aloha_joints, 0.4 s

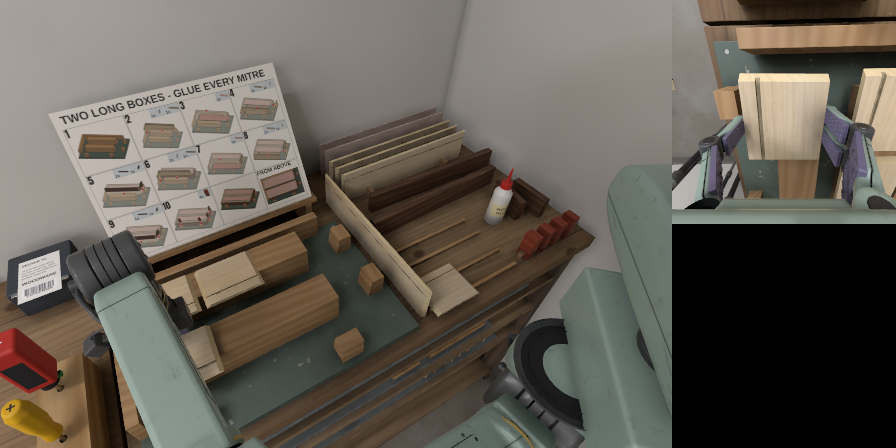R joints -52 110 82 87 70 99 -81, 758 48 106, -1 -1 -100, 67 -74 0, 91. Torso joints 599. Base. Camera 445 244 693, 18 -68 -71, -97 -24 -1
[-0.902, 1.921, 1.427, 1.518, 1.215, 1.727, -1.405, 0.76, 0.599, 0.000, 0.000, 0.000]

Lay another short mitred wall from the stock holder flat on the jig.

[-0.899, 1.913, 1.444, 1.521, 1.232, 1.709, -1.426, 0.67, 0.599, 0.000, 0.000, 0.000]
